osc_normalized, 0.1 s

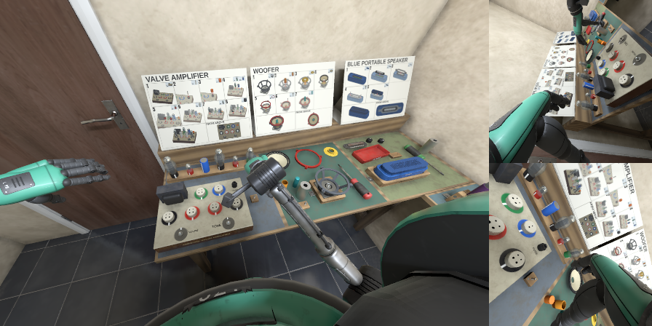R 396 -155 156, 8 -40 -91, 98 20 0, 96, tips 15 -12 123, 21 106 124, 4 106 125, -13 107 122, -28 104 102. L 435 336 238, 52 -7 -85, -28 93 -25, 96, tips 15 12 123, 21 -106 124, 4 -106 125, -13 -107 122, -28 -104 102. Base. Head -14 46. Camera 92 -16 604, 65 -17 -74, -25 -97 1

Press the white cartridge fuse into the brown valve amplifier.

[0.000, 0.000, 0.000, 0.000, 0.000, 0.000, -1.00, 0.000, 0.000, 0.000, 0.000, 0.000, 0.000, 0.000, 0.000, 0.000, 0.000, 0.000, 0.000, 0.000, 0.000, 0.000, 0.000, 0.000, 0.000, 0.000, 0.000, 0.000, -1.00, 0.000, 0.000, 0.000, 0.000, 0.000, 0.000, 0.000, 0.000, 0.000, 0.000, 0.000, 0.000, 0.000, 0.000, 0.000, 0.028, 0.036, -0.008, 0.000, 0.000]
